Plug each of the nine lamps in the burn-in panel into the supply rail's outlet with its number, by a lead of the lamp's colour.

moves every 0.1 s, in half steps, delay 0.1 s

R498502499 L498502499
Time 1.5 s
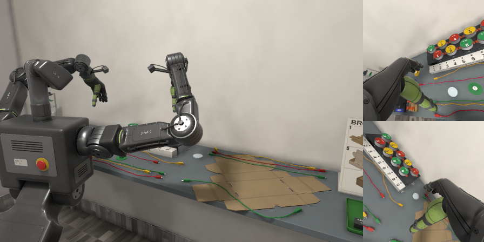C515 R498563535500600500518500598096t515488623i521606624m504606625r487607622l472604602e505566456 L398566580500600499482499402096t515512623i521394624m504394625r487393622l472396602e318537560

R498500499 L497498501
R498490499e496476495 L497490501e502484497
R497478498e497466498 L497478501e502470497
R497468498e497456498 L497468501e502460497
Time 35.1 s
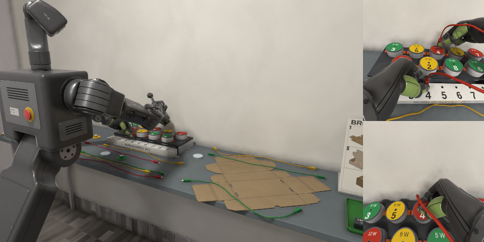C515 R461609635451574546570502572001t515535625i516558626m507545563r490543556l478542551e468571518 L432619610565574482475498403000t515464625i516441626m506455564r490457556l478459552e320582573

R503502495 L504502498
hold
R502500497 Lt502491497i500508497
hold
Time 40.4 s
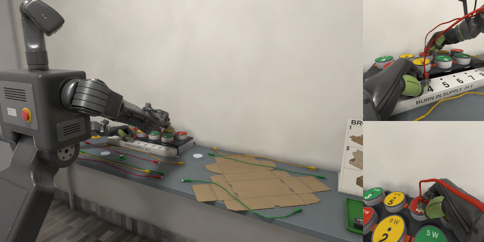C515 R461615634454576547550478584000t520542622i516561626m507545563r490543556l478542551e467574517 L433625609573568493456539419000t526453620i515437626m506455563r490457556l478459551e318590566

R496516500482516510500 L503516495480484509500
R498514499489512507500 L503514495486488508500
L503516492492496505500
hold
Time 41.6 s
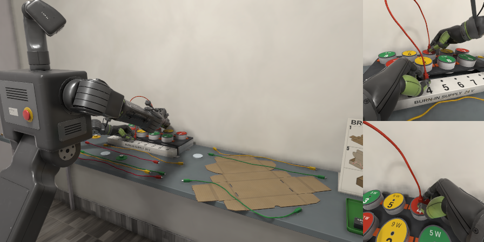C515 R461615634454576546557486581000t518542622i516561626m507545563r490543556l478542551e469574516 L433625609572569492462530412000t525454621i515437626m506455563r490457556l478459551e318591565

hold
hold
Lt497473484
hold
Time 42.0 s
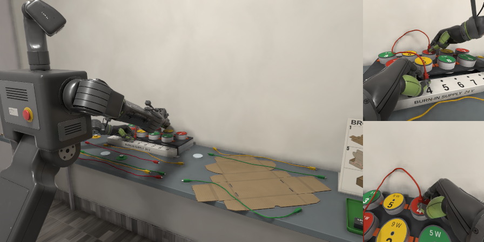C515 R461615634454576546557486581000t518542622i516561626m507545563r490543556l478542551e469574516 L433625609572569492462530412000t525454621i515437626m506455563r490457556l478459551e318591565

hold
R498514499t504530483i508460478
R499504497t502516493i503479492
R499494497500500500500t500499500i500501500
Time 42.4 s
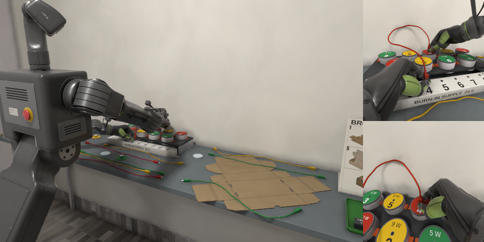C515 R461615634454577545557486581000t518542622i516561626m507545563r490543556l478542551e468574516 L433625609572569492462530412000t525454621i515437626m506455563r490457556l478459551e318591565

R499494497t500498500i500502500
R499494497t500496500i500504500
R500494500t500493500i500504499m500499503r500498502l500499501
R499494502t499492501i500502498m500499504r500499503l501497503
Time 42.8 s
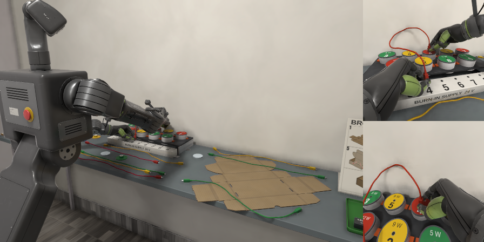C515 R461614634454576546557486581001t518538623i515565627m507545563r490543556l478542551e470574515 L433625609572569492462530412000t525454621i515437626m506455563r490457556l478459551e318591565

R499490502t498493501i500500499m500499508r500498506l501498505
R500484500t498496501i500498500m500500505r500500504l500500504e510484504
R500482500m500500504r500500504l500500503e511482502
R500486500m500500502r500500502
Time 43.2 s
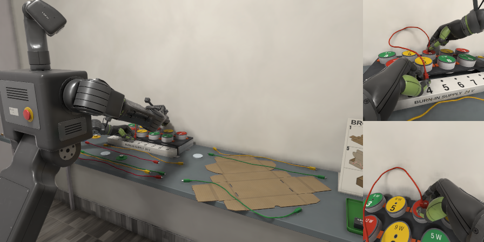C515 R460611634455576546557486581009t516530624i515565626m507544570r490542562l478540556e470573516 L433625609572569492462530412000t525454621i515437626m506455563r490457556l478459551e318591565

R500490500m500500502r500500502l500500502
R500494500m499500502r500500502l500500502
Rm499500502r500500502
Rm500500502r500499501
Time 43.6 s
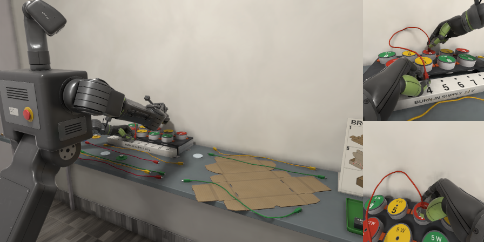C515 R460608635455577546557486581009t515530624i515564626m506544572r490542564l478540558e471571516 L433625609572569492462530412000t525454621i515437626m506455563r490457556l478459551e318591565

Rm500500502r500499501l501500501
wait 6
Rt499504501i500494500
hold
Rt500504500i501493500
Rt500506500i500495500
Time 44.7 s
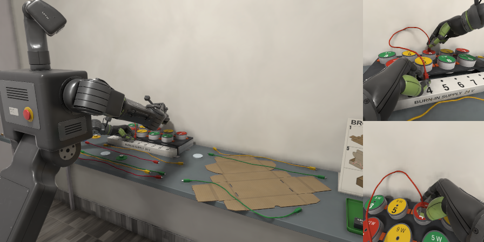C515 R460608635455577546557486581005t515532625i515561626m506544574r490541566l479539560e471571516 L433625609572569492462530412000t525454621i515437626m506455563r490457556l478459551e318591565

R501502498t500506499i500499499
Rt500505500i500500499
Rt500505500
Rt500504500
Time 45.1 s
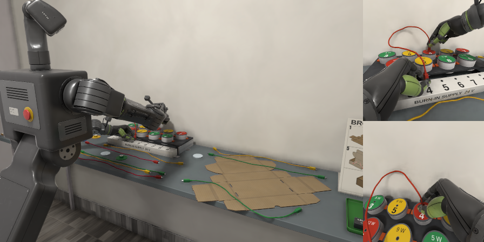C515 R460608635455576546557486581000t515538624i516558625m506544574r490541566l479539560e471571516 L433625609572569492462530412000t525454621i515437626m506455563r490457556l478459551e318591565

Rt500503499i500496499
Rt501503498i501494498m500500497r500500498l500500498
Rt501505498i501493499r500500497
Rm500500497l500500497
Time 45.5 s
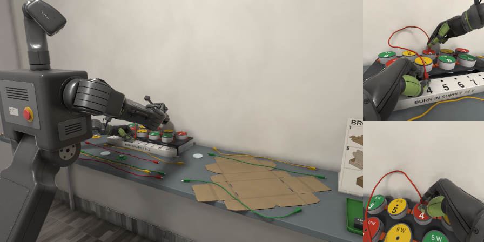C515 R460608635455577546557486581000t515540624i516558625m506544574r490541565l479539559e471571516 L433625609572569492462530412000t525454621i515437626m506455563r490457556l478459551e318591565

Ri501494499m500500497r500500497
Rm500500497r500500497l500500498
Ri501494498m500500497l500501498 Lt498472484i509542478
hold
Rm500500498r499501499l500501499
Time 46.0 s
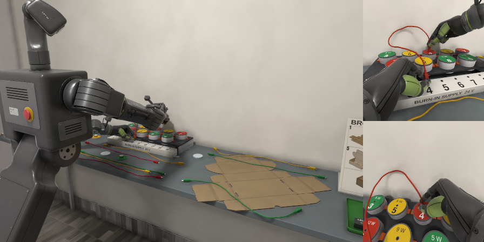C515 R460608635455577546557486581000t515540624i516556626m506544568r490541561l479540555e471571516 L433625609572569492462530412000t525453621i515437626m506455563r490457556l478459551e318591565

R501502498t501507498i501493498l500500499
R501504498503498502500t501508497i501492497m500500498r500501498l500500498
R502508497506496501500m500500498r500501498
R503514495507492497500m500500498r500501498l500501498
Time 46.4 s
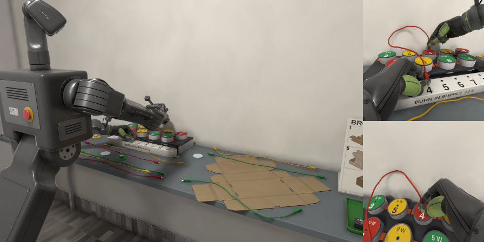C515 R460609635453575546556485581000t515540624i516556625m506544567r490541559l478540554e471572516 L433625609572569492462530412000t525453621i515437626m506455563r490457556l478459551e318591565

R505520496506490494500t500509497i501491497m500500498r500501498
R506526494507490493500t500510497i502489497m500501498
R506532494505490492500t500512496i502487496l501500499
R507538493503490492500t499513496i502485495m500500498r500501499
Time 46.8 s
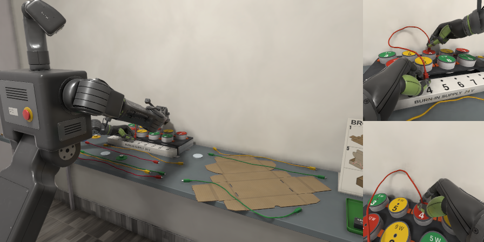C515 R460610634453574548549477584000t518542624i516557626m506545564r490542557l478541552e471573515 L433625609572569492462530412000t525453621i515436626m506455563r490457556l478459551e318591565

R507542493503488492500t498513495i502483493m500500499
R507548493504488490500t498514494i503481492
R507554493501490491500t498514494
R507554493
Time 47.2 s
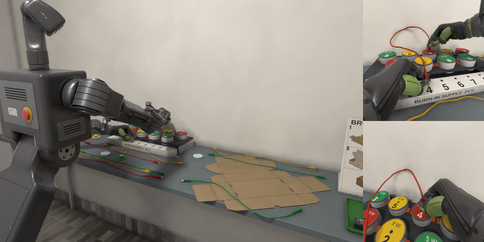C515 R460610634452573549541469586000t520544623i516557626m506545563r490543556l479541551e469574515 L432625609572569492462530412000t525452621i515436626m506455563r490457556l478459551e318591565

hold
R505552492494500499500
R504550493491502499500
R503538495486508503500
